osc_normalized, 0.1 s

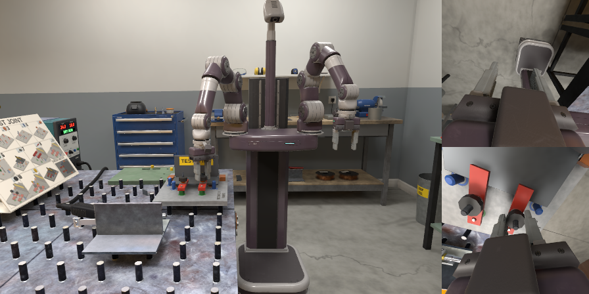R 408 -327 128, 1 0 -100, -52 85 -1, 35. L 329 262 231, -1 0 -100, -3 -100 0, 65. Base. Camera 1570 -211 481, -98 -3 -19, -3 100 -2

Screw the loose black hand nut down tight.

[0.000, 0.000, 0.000, 0.000, -0.002, -0.330, 0.53, 0.000, 0.000, 0.000, 0.000, 0.000, 0.000, -0.38, 0.000, 0.000, 0.000]
